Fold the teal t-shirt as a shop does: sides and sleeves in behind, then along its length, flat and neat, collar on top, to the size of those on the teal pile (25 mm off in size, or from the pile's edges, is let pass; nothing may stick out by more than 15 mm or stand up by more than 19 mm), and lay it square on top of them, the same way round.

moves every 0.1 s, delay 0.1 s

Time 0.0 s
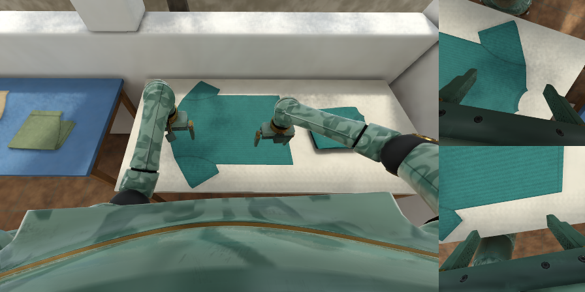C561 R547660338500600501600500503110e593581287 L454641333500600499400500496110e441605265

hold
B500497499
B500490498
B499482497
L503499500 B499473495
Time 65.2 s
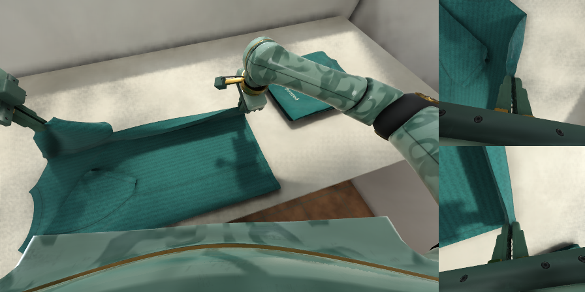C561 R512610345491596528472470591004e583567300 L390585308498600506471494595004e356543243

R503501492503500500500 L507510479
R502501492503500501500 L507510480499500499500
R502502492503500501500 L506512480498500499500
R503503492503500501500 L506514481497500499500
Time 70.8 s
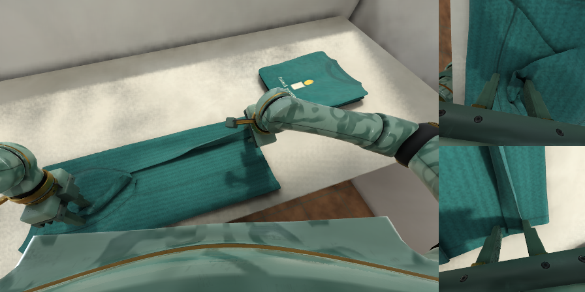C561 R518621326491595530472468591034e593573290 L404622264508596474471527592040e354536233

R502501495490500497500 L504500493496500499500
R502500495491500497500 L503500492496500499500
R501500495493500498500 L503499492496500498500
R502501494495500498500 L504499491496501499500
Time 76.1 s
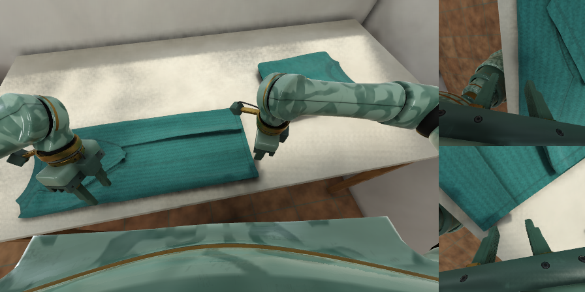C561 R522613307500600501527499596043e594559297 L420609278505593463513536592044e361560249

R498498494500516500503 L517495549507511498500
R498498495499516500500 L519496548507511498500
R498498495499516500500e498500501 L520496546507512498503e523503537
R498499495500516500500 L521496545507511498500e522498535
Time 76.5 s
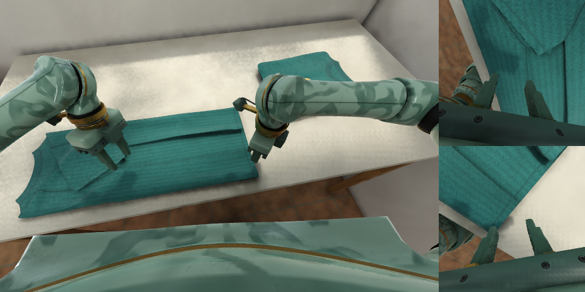C561 R521612305500600500551500586046e594557298 L428608299503596471531527591044e371566267

R497499495500516500500 L522496542507511498500e524500531
R497499495500516500500 L522497538507511498500
R498499495500516500500 L523498533507511497500
R498499496500516500500 L524499528507511497500
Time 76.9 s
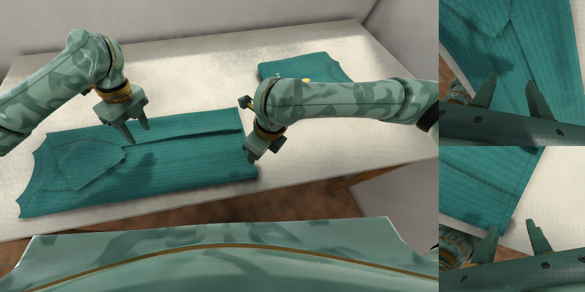C561 R520612303500600500570500571046e593557299 L438606317502598479547517587047e382566281

R497499496500516500500 L525500523506511498500
R497499496500514500500 L527501518505512499500e523503516
R497500497500511500500 L528501515504512499500e521499516
R497501497500509500500 L530502514504512499500e524501515
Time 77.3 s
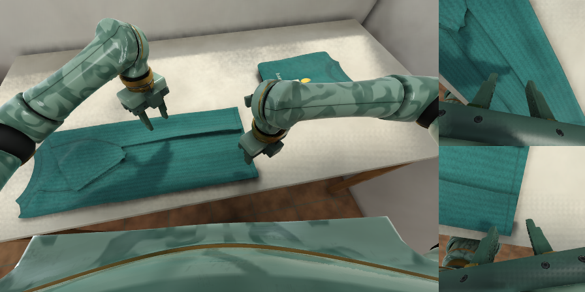C561 R519612301500600500585500553046e592556300 L449606327501599487562510577047e394568289

R496501496500509500500 L533502514504513499500e530505514
R496501496500509500500 L535503513503513499500e534507512
R496502496500509500500 L536504513503512499500e534503512
R496502497500509500500 L536505514503512499500e534500511
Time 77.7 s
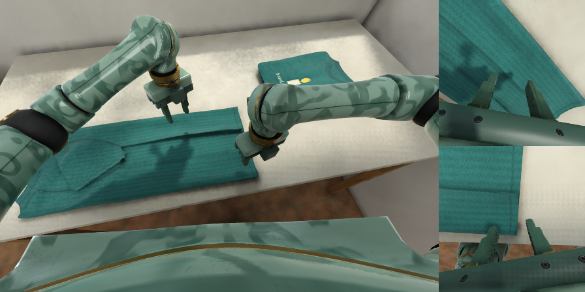C561 R517612300500600500591500541046e590555301 L464607333500600491577506564047e407569295

R496502497500509500500 L537505514503513499500
R496503497500509500500 L536505513503513500500
R496503497500510500500 L535506511503513499500
R497502498500510500500 L533506511504513499500
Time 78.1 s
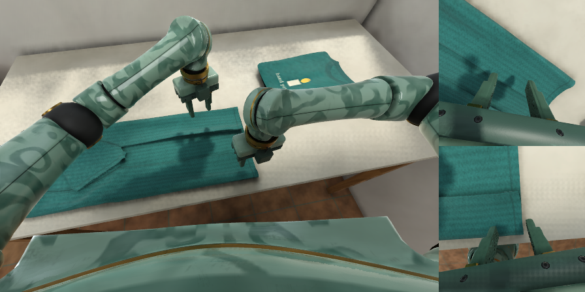C561 R515614299500600500596500528046e588556302 L480610339499600494588504548047e423570299

R498502498500508500500 L530506510504513499500
R498502498500505500500 L527506508503513499500
R498503499 L525507507503512499500
R498504499 L522508506502508499500
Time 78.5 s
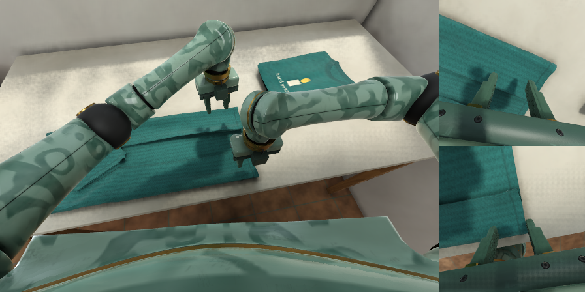C561 R514615299500600500599500517046e587556302 L493612343499600498596501529047e437570299

R498504499 L520509504501505500500
R499503499 L518510503501504500500
R499503499 L516510503501504499500
L512508502501503499500
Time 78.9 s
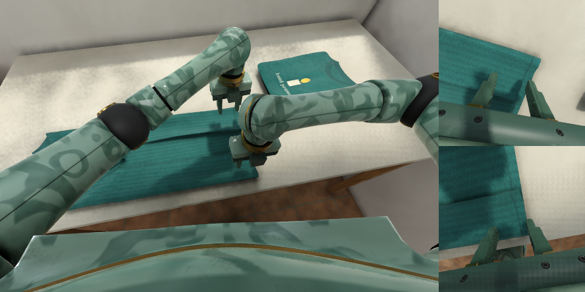C561 R514617298500600500598500517046e586557302 L502617345500600500598501521047e447569298

R500501500 L508506501501503500500
R500500500 L504503500
L502500500
hold
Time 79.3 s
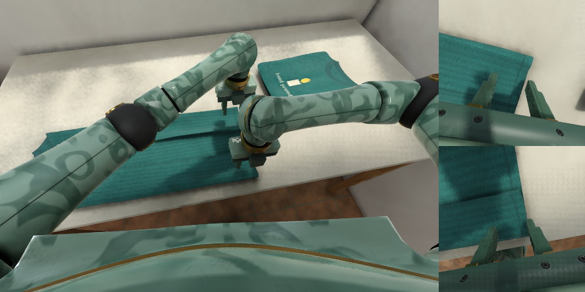C561 R514617298500600500598500517046e586558302 L505619346500600500598500518047e451569298

hold
R500502500 L499502500
R500505499 L498505499
R499507499 L497507499
R499509499 L497509499
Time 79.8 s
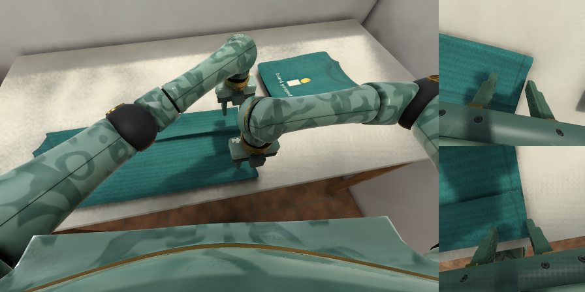C561 R514619298500600500598500517046e586559302 L505620346500600500598500518047e451569298

R499510499 L498510499
R500510500 L499510499
R500509500e501510496 L499508500
R500508499 L499507500
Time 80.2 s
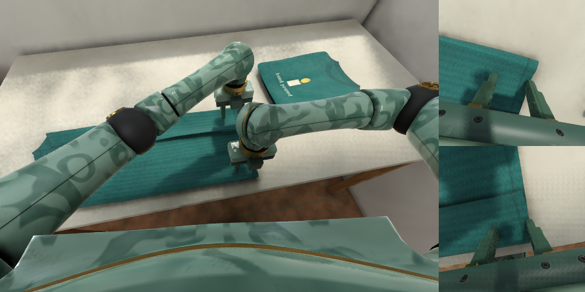C561 R513623298500600500598500517046e585562301 L504624345500600500598500518047e451571297

R500505499 L500506499
R500504499 L501504499500500500497
L500502499500500500509
hold
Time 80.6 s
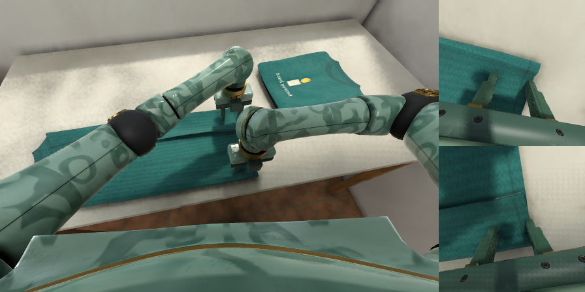C561 R513625298500600500598500517046e585564300 L504627345500600501598500518044e451572296

hold
L500502500
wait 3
R499502499500500500495 L498502499499500500496
R498502499500500500490 L497503499499500500490
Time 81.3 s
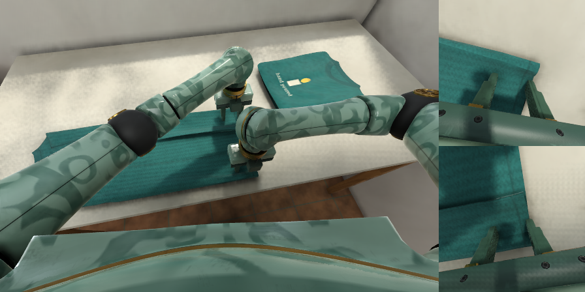C561 R513625298500600500598500517046e585564300 L504627345500600500598500518046e451572297

R497502499 L497503499500500500500
R497502499500500500495 L497503499500500500495
R497502499 L496503499
R497502500499500501496 L496503499500500501496
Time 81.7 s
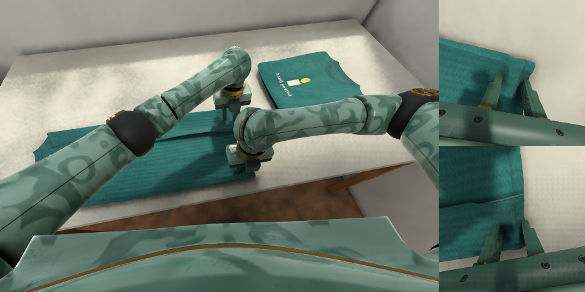C561 R512625298501600500598499517032e584564300 L503627345501600500598499517032e450572297

R497502500 L495503499
R497502499500500500495 L496503499500500500495
R496502499 L496503499
R497502499500500500496 L496503499499500500496
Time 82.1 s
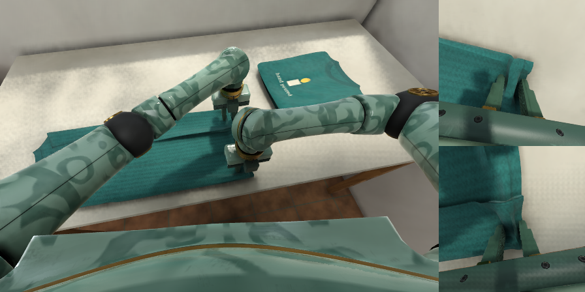C561 R511625298500600500598500518024e583564301 L502627345500600501599499517024e449573296

R498502499 L496503500
R498502500500500500495 L496503500500500501495
R497502500 L496503499
R497502499500500500494 L496503499500500501495
